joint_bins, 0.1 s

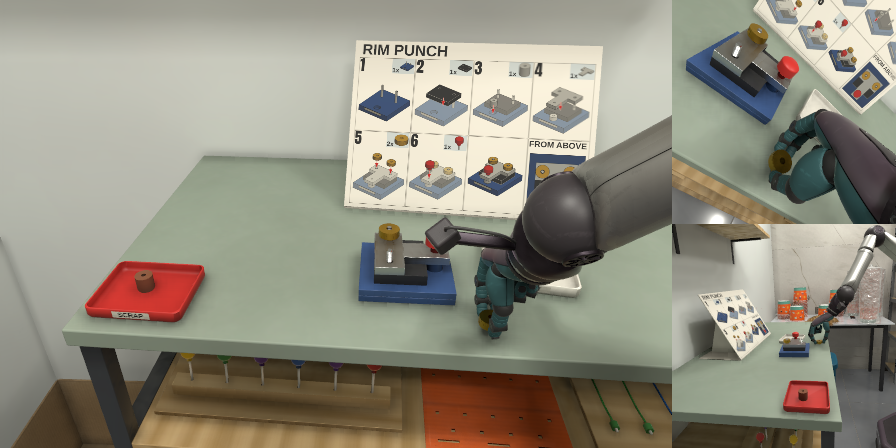R joints 4 54 38 100 73 -32 -81, 578 219 21, 0 0 -100, 99 16 0, 22, tips 15 29 124, 23 66 125, 6 66 125, -10 40 63, -21 40 57. Torso joints 704. Camera 57 288 444, 84 21 -50, 24 -97 -1

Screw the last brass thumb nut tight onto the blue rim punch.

129 125 129 128 133 128 124 19 128 128 128 128 128 128 128 128 128 128 128 128 128 129 127 128
